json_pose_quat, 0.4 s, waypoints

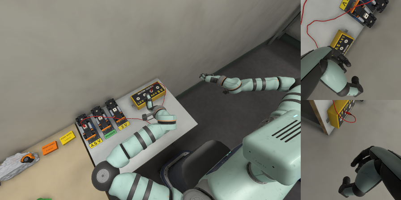R 501 -359 1001, 76 -48 -43, 55 84 3, 17, tips 14 19 90, 14 60 92, 5 37 63. L 532 97 1127, 97 -20 13, -14 0 99, 16, tips 14 -19 90, 14 -59 91, 5 -37 63. Base. Camera 229 293 1744, 38 -29 -88, -58 -81 1
{"right": {"position": [0.501, -0.359, 1.001], "rotation": [0.513, 0.249, 0.809, -0.139], "gripper": 0.017, "thumb": [0.014, 0.019, 0.090], "index": [0.014, 0.060, 0.092], "middle": [0.005, 0.037, 0.063]}, "left": {"position": [0.532, 0.097, 1.127], "rotation": [0.579, 0.516, 0.408, 0.482], "gripper": 0.016, "thumb": [0.014, -0.019, 0.090], "index": [0.014, -0.059, 0.091], "middle": [0.005, -0.037, 0.063]}, "base": [0.000, 0.000, 0.000]}

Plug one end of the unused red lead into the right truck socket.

{"right": {"position": [0.500, -0.360, 1.000], "rotation": [0.511, 0.249, 0.811, -0.136], "thumb": [0.014, 0.018, 0.090]}, "left": {"position": [0.527, 0.104, 1.025], "rotation": [0.547, 0.180, 0.775, 0.260], "thumb": [0.014, -0.020, 0.090], "index": [0.014, -0.060, 0.092]}}
